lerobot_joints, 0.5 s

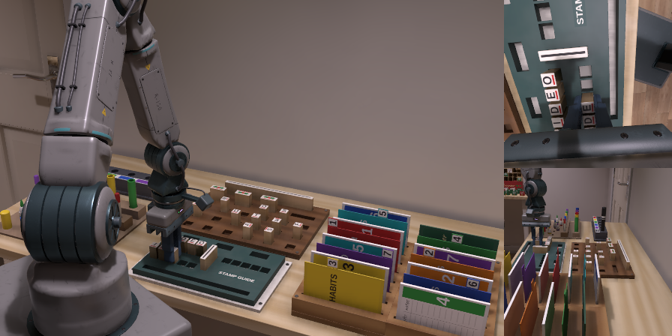R joints -44 36 -14 134 35 13 65, 360 188 840, 0 0 -100, -92 -39 0, 17. Torso joints 559. Base. Camera -271 -719 1532, 63 66 -41, 73 -69 1
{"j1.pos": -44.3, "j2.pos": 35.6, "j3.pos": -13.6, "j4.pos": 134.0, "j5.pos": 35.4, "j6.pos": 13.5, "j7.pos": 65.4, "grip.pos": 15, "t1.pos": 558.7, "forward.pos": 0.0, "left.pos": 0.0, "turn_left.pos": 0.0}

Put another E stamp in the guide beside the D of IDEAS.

{"j1.pos": -44.2, "j2.pos": 35.7, "j3.pos": -13.5, "j4.pos": 133.9, "j5.pos": 35.5, "j6.pos": 13.4, "j7.pos": 65.3, "grip.pos": 29, "t1.pos": 558.7, "forward.pos": -0.1, "left.pos": 0.0, "turn_left.pos": 0.0}
